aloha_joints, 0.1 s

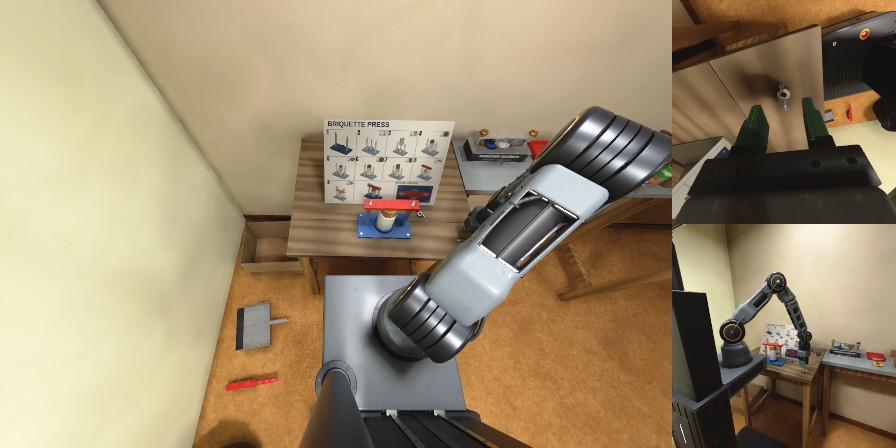R joints 45 39 116 0 24 -129, 340 -280 886, -1 0 -100, -99 10 1, 44. Torso joints 584. Base. Head 0 62. Camera 5 166 1593, 47 0 -88, 0 -100 0
[0.785, 0.688, 2.033, -0.007, 0.426, -2.245, 0.46, 0.584, 0.000, 0.000, 0.000, 0.000, 1.080]

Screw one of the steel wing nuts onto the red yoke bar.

[0.784, 0.699, 2.036, -0.003, 0.407, -2.246, 0.46, 0.584, 0.000, 0.000, 0.000, -0.001, 1.078]
